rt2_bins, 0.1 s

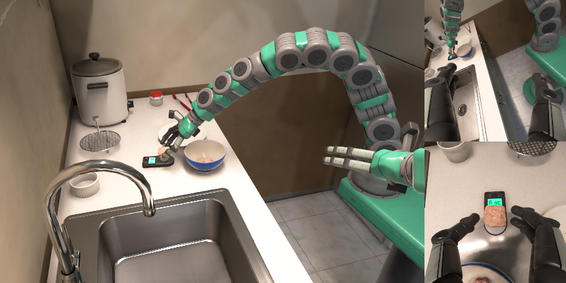R 729 -548 64, 65 -20 -73, -29 -96 0, 54, tips 0 -36 146, 12 35 147, -12 35 147. L 454 31 305, -18 -81 -56, -85 41 -32, 126, tips 0 75 145, 12 -74 147, -12 -74 147. Camera 962 427 718, -33 -78 -53, -92 39 1

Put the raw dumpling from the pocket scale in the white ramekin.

0 129 128 128 128 128 128 146 128 128 128 128 128 128 128 128 128 128 128 128 128 128 128 0 128 128 128 128 128 128 128 128 128
